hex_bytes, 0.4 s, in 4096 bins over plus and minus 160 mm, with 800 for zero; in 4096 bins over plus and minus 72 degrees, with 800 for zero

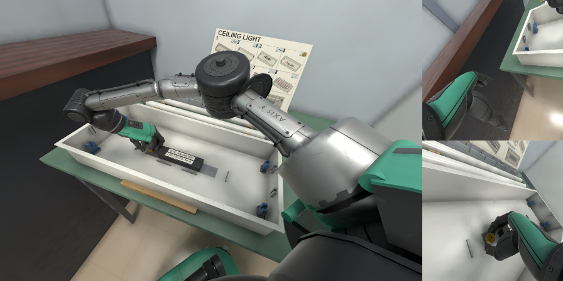R -186 402 337, 1 100 0, 93 -1 36, 29, tips 14 25 124, 24 69 125, 7 70 126, -10 42 57, -22 41 52. L -443 286 93, 0 100 0, 52 0 -85, 96, tips 15 12 123, 21 -106 124, 4 -106 125, -13 -107 122, -28 -104 102. Base. Head -32 37. Camera 427, 7 72 70, 100 -9 0

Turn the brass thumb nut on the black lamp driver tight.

80B8067FA806807605AC380C7F48008008008008007F77F38027F48477FF7FA840800800800800800800000800800800800800800800800800800800800800800800800800800800800
